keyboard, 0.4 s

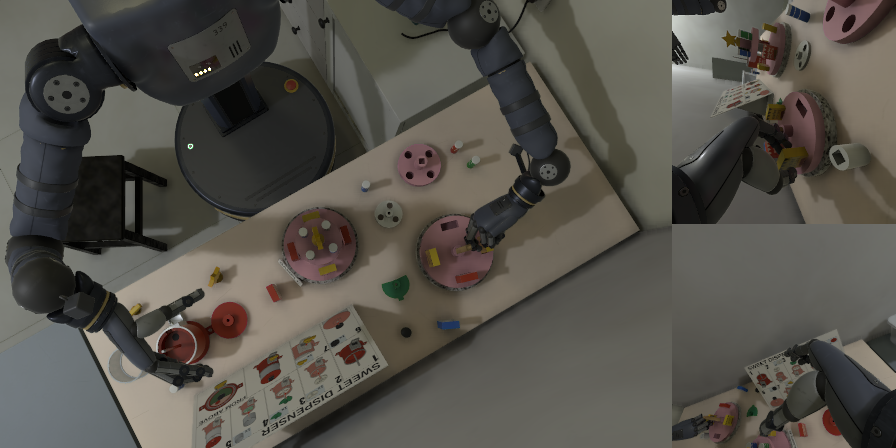R -205 790 -65, 82 54 17, 8 18 -98, 96, tips 15 -12 123, 21 106 124, 4 106 125, -13 107 122, -28 104 102. L 332 1133 107, 12 79 -60, 97 2 23, 27, tips 15 -26 124, 24 -68 126, 6 -67 125, -10 -41 59, -22 -40 55. Camera 1201, 0 99 13, 100 0 0

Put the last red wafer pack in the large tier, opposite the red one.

L> a1 r15 w8 middle 0 -1 0 ring 1 2 4 little 1 3 3
